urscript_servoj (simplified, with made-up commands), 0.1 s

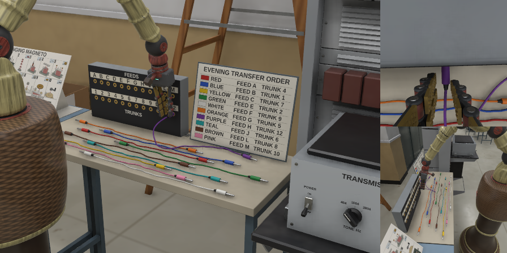R joints 0 42 27 76 4 23 -13, 735 8 120, 19 3 -98, 16 -99 0, 22. Torso joints 425. Base. Camera -649 -1320 803, 70 61 -36, 65 -76 -1
servoj([0.0016, 0.7376, 0.4652, 1.3334, 0.0780, 0.4065, -0.2343])
rq_move(212)
set_torso([0.425])
set_base([0.000, 0.000, 0.0000])

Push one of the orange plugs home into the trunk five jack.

servoj([-0.0408, 0.6911, 0.4736, 1.3713, 0.1001, 0.4181, -0.3217])
set_base([0.000, 0.000, 0.0002])
